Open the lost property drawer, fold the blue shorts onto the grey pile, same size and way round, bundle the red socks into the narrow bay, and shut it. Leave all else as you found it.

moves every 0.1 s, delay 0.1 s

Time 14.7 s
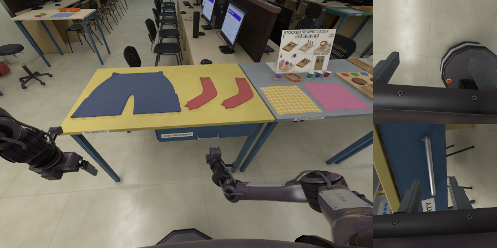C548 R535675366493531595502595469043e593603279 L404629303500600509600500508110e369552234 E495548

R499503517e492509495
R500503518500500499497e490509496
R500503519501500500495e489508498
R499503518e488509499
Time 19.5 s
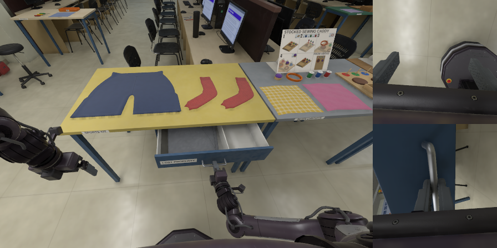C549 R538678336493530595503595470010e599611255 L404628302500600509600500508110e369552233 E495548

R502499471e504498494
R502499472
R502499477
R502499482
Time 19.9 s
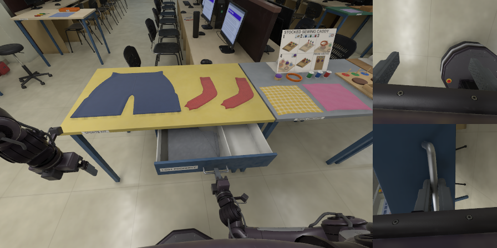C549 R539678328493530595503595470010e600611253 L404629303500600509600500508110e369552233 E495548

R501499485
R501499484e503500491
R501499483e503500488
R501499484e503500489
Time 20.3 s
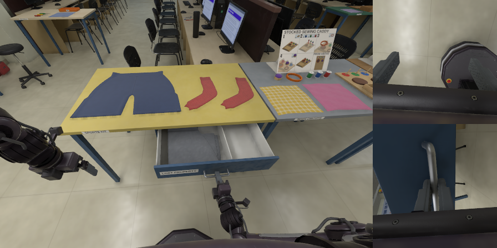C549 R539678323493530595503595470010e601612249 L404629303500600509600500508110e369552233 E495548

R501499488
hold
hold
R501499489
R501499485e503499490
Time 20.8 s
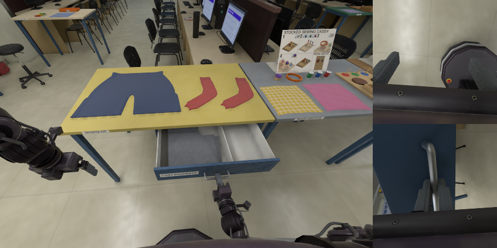C549 R539678322493530595503595470010e601612248 L404629303500600509600500508110e369552233 E495548

R502499482e503500487
R502499482e503499488
R502499482e503499488
R501499483499500501500e503499488
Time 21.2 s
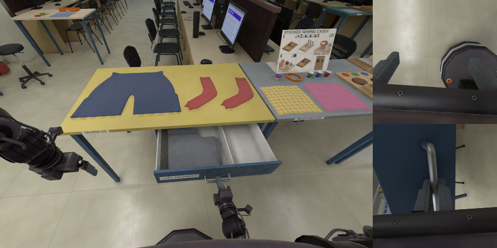C549 R540679317493530595503595470010e602612243 L404629303500600509600500508110e369552233 E495548

R501499483e503499488
R502499483e503499488
R502499482e503498488
R502499482e502498489
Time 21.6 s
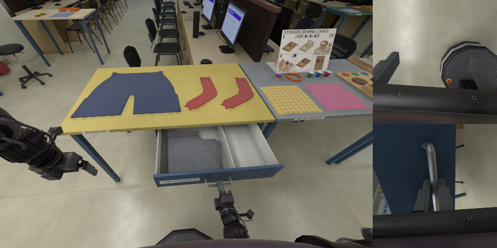C549 R540678313493530595502595470010e602612238 L404629303500600509600500508110e369552233 E495548

R502499483e502498489
R502499483e502498488
R502499482e503498488
R502499483e503497489
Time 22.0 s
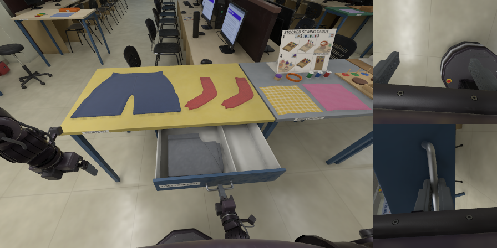C549 R541678308493530595502595470010e602612234 L404629303500600509600500508110e369552233 E495548

R501499487e502497492
hold
hold
R501499491
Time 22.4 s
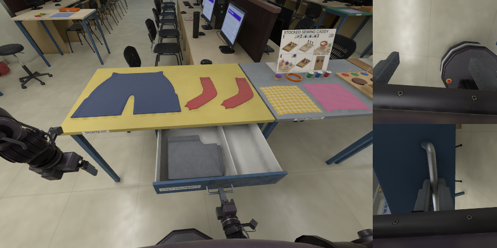C549 R541679306492531595502595470010e602612232 L404629303500600509600500508110e369552233 E495548

R501499488e502498491
R501499485e502497488
R501499484e502497488
R501499485e502497489
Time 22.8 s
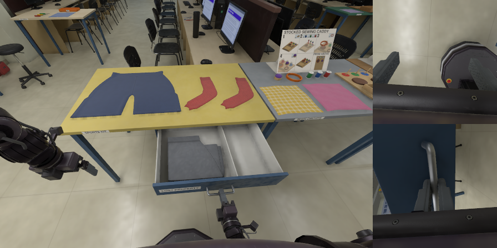C549 R541679303492531595502595470010e602611229 L404629303500600509600500508110e369552233 E495548

R501499487499500500500e502497490
R501498489
hold
hold
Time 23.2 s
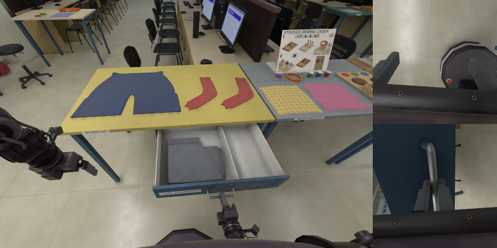C549 R541678301492531595503595469010e602611226 L404629303500600509600500508110e369552233 E495548

hold
R501498491
R501498488e501497490
R501498485e500497487
R501498485e500497488
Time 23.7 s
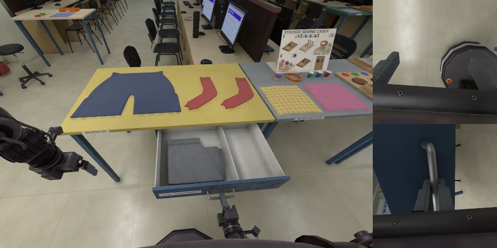C549 R541678299492531595503595469010e602610223 L404629303500600509600500508110e369552233 E495548

R501498486e500497489
R501498487e500497490
R501498489
hold
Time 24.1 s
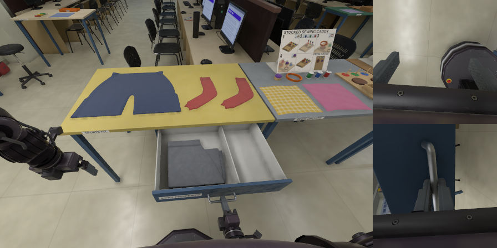C549 R541679296492531595503595469010e602610220 L404629303500600509600500508110e369552233 E495548

hold
hold
R501498493500500501534
hold
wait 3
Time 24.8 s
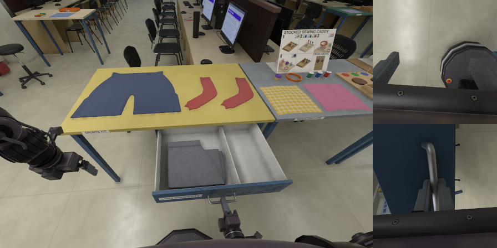C549 R542678296492531595502595469016e602609220 L404629303500600509600500508110e369552233 E495548

hold
R500501501
hold
R502498495
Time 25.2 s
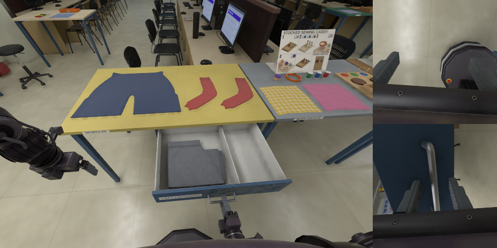C548 R541678295492531595502595469044e602610221 L404629303500600509600500508110e369552234 E495548

R504495487e502494487
R506492483e503490480
R508490483e505488482
R513487488499500498503e512485489
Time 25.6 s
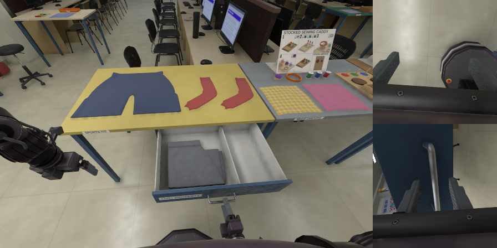C548 R543676290492531595502595469044e604606214 L404629303500600509600500508110e369552234 E495548

R517483494497499496500
R521480498496497494505
R524479500496497494500
R525478501496497494500
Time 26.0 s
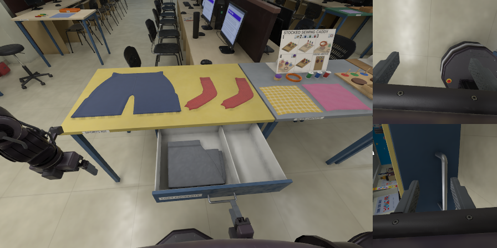C548 R551668288492537593510593464049e614595216 L404629304500600509600500508110e369552235 E495548

R525477501496497493500
R525477501495498493504
R525477502495498493500
R524478504496497494500
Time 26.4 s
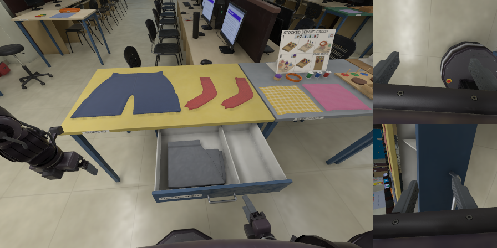C548 R562658289492545589520588458053e625579225 L404629303500600509600500508110e369552234 E495548

R522479507496497494500
R517482513495496492503
R511486519494494490500
R506489526493492489500
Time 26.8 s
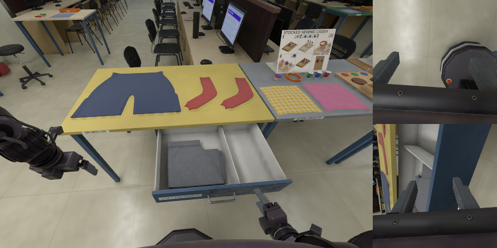C548 R570650293492552585533582453056e631563239 L404628303500600509600500508110e369552234 E495548

R503492530492491489500
R502492532492491490503
R502492532492492490500
R502493532492492489500
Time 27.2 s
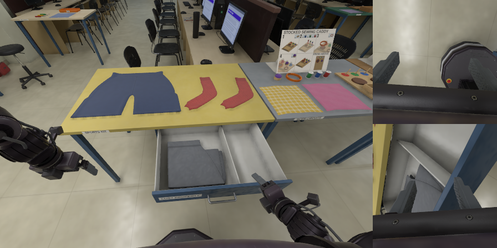C548 R572646307491564577552569449059e630545253 L404628303500600509600500508110e369552234 E495548

R502492532492491489500
R501492531492491489500
R500492528492491489500
R498492524493490489503
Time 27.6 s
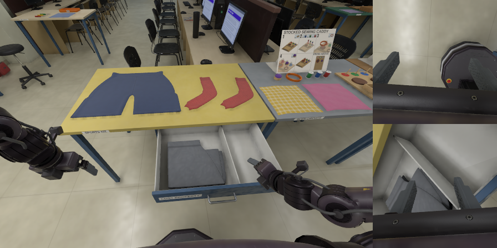C548 R572643322493573568569552450059e626532257 L404628303500600509600500508110e369552234 E495548

R494491520493488491500
R490491517493488492500e502511504
R488490514494488492500
R489489514494487492500
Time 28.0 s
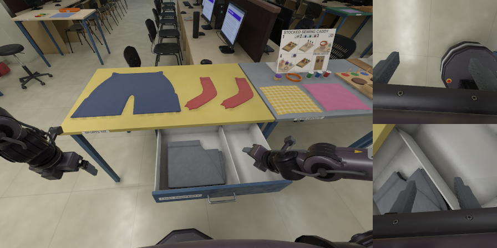C548 R568639331493581559583537459062e626535259 L404628303500600509600500508110e369552234 E495548

R487488514494487492500
R485489514495487492500
R484489514495487492500
R486489514495487493500
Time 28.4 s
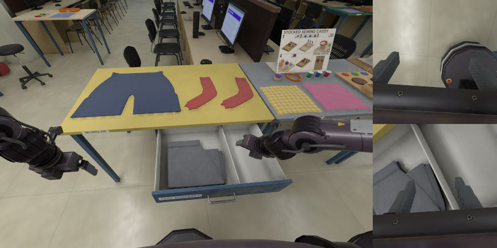C549 R563634338492586550594523474062e618526272 L404628303500600509600500508110e369552234 E495548

R487488514495487493500
R487488514495488492500
R486489514495488492500e479491521
R486489514494487492500e483499519
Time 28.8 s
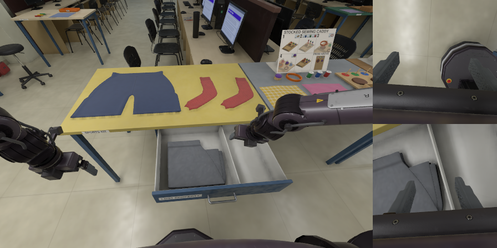C549 R556629344494591542599510492062e608519282 L404628303500600509600500508110e369552233 E495548

R488489514494487493500e482499518
R491491510496491495500e485499514
R496495504499496497500e493501507
R500499500500499499500e498501503
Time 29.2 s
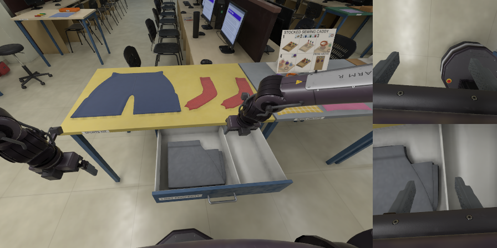C549 R552625350497594534600501507062e603519286 L404629303500600509600500508110e369552233 E495548

hold
R501499499
hold
hold
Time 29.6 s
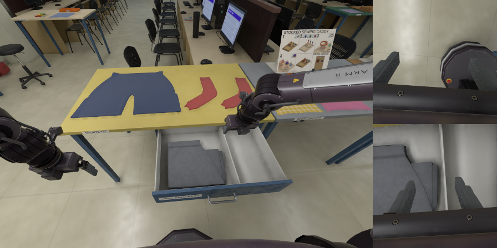C549 R551625350497594534600500508062e603519287 L404629303500600509600500508110e369552233 E495548

B503505500
B508514500
B514524500
B518533501
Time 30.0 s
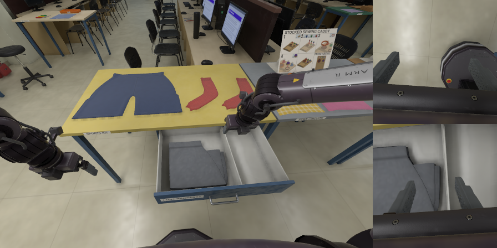C548 R551626350497594534600501508062e601519288 L403628303499600509600500508110e368552234 E495548

B523541501
B526547501
B529552501
B531555501
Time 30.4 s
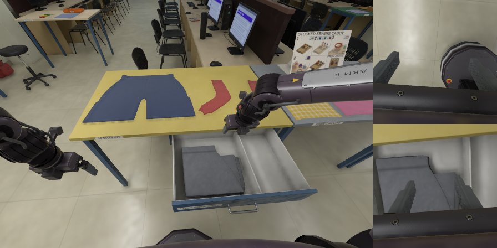C549 R551626350497594534600500508062e602519287 L404629303500600509600500508110e369552234 E495548

B532556501
B531555501
B529553501
B527549501
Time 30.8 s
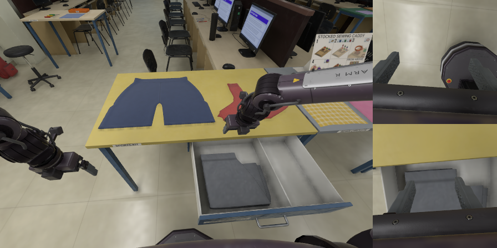C549 R552625350497594534600500508062e603519286 L404629303500600509600499508110e370552233 E495548

B525544501
B521537500
B516529500
B511520500
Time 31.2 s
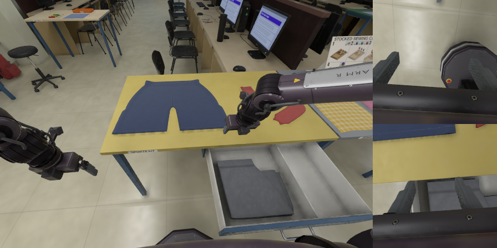C549 R552625349497594534600500508062e604519286 L405629302500600509600499508110e371552233 E495548

L503498498500500501500 B506511500
B503503500
B506499501
B512498501
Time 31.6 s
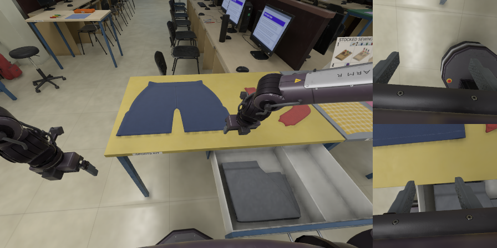C548 R552625350497594534600500508062e603519287 L405628303499600509600500508110e370552235 E495548

B519499501
B525499501
B530499501
B535499501
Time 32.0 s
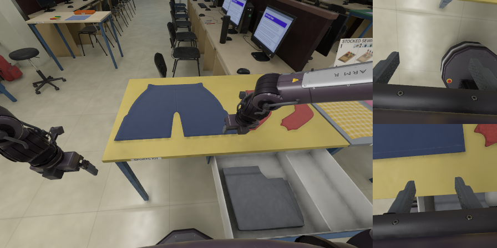C548 R551626350497594534600500508062e603519287 L404629303499600509600500508110e370552234 E495548

B540499502
B543498502
B546498502
B549498502
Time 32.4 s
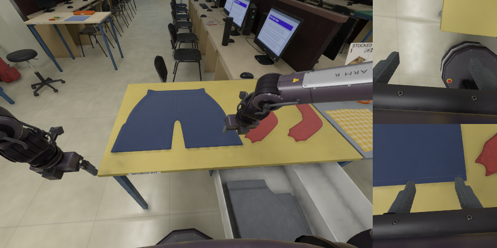C548 R551625350497594534600500508062e602519287 L404629303499600509600500508110e369552234 E495548

B551498502
B552497503
B553497503
B553498502
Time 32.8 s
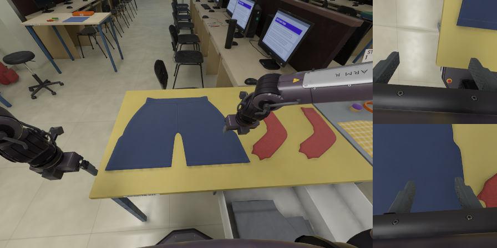C549 R551625350497594534600500508062e603519287 L404629303499600509600500508110e369552234 E495548

B551498502
B549498502
B546498502
B543498502
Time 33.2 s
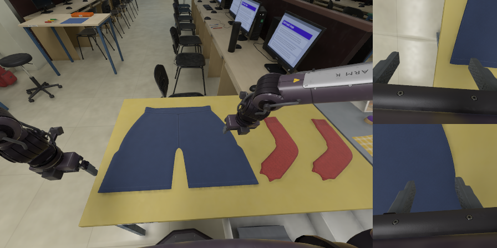C549 R551625349497594534600500508062e603519286 L404629303499600509600500508110e369552233 E495548

B539498502
B535498502
B530498501
B524499501
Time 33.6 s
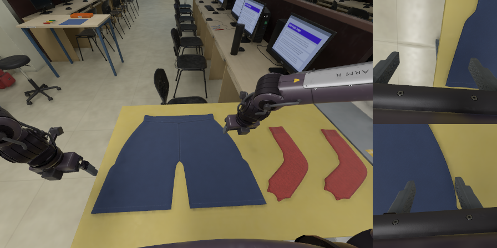C549 R552625349497594534600500508062e603519286 L404629302499600509600500508110e369552233 E495548

B518499501
B512500501
B506500500
hold
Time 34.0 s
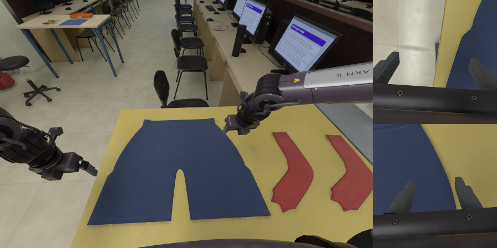C549 R551625349497594534600500508062e603519286 L404629302499600509600500508110e369552233 E495548

hold
hold
hold
hold
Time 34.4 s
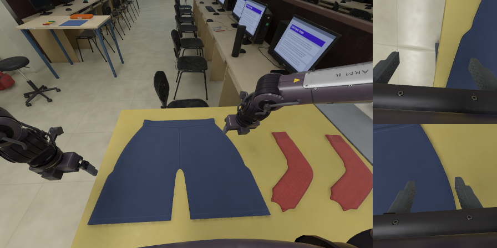C548 R551625350497594534600500508062e603519287 L404629303499600509600500508110e369552234 E495548

E504507
E514520
E522530
E519527
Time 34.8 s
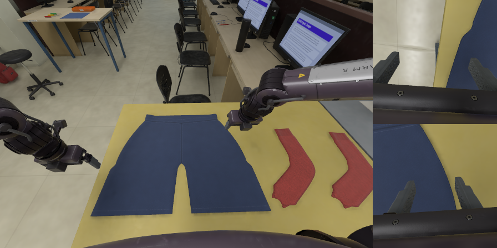C552 R557624348499594534600500503062e605518283 L408627308500600509600500503110e370551241 E498552

hold
hold
hold
hold
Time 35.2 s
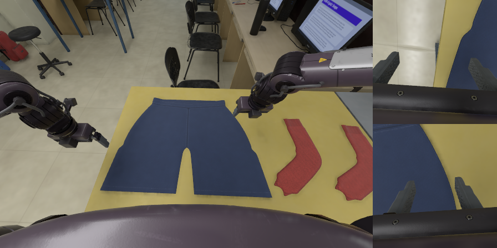C556 R562623347500594534600500499062e607517279 L411626312500600509600500499110e370549247 E500555

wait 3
R502499499
R505498500500501500500
R509496501500503500500
R514494501501504501500
R519492502501505501500
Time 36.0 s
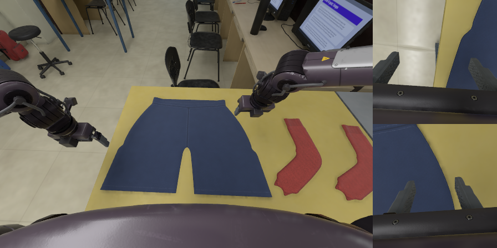C556 R564622347501594534600501496062e609517277 L411626312500600509600500499110e370549247 E500555

R524491502500507501500
R527489502500508502500
R530488501500509503500
R533488499500510504500
